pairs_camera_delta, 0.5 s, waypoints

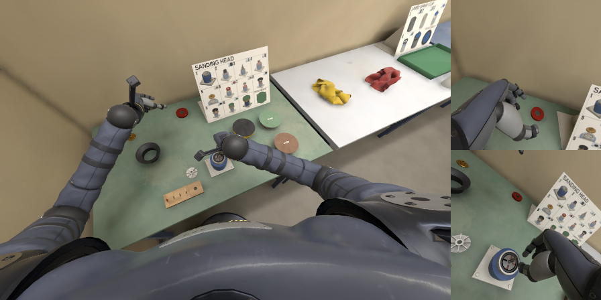R -19 4 636, 0 49 87, -31 -83 46, 3, tips 15 34 124, 15 62 125, 7 44 74, -10 40 66, -22 39 60. L -282 -199 624, 45 -20 87, 80 52 -29, 40, tips 15 -9 124, 15 -84 125, 6 -43 74, -10 -40 66, -21 -39 60. Base. Camera 690, 0 -49 -87

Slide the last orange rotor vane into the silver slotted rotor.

R: position x=-44 y=+28 z=-20 rotation rx=-0.4 ry=-8.8 rz=-15.8 grip=+2 thumb thumb_x=+0 thumb_y=-3 thumb_z=+0 index index_x=+0 index_y=-1 index_z=+1 middle middle_x=+0 middle_y=+0 middle_z=+0 ring ring_x=+0 ring_y=+1 ring_z=+0 little little_x=+0 little_y=+0 little_z=+0 | L: position x=+0 y=+0 z=+0 grip=-1 thumb thumb_x=-1 thumb_y=+0 thumb_z=+0 index index_x=+0 index_y=+0 index_z=+0 middle middle_x=+0 middle_y=+0 middle_z=+0 ring ring_x=+0 ring_y=+0 ring_z=+0 little little_x=+0 little_y=+0 little_z=+0 | base forward=+0 left=+0 turn_left=+0.0
